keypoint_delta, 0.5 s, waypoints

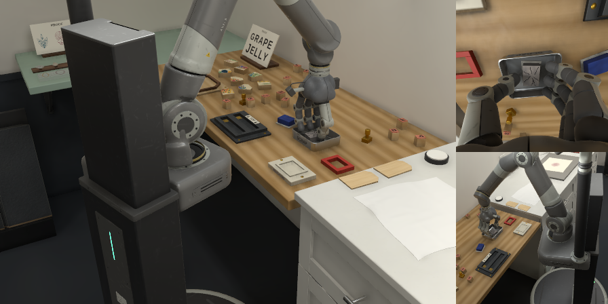R 242 676 1380, 0 100 2, -32 -2 95, 47, tips 0 -36 176, 30 34 178, 0 34 178, -30 34 178. Base. Camera 1539, -2 48 88, 100 3 0

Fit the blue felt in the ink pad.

R480459535477501481524500519t500492500i500507500m500508500r500507500 B500500500
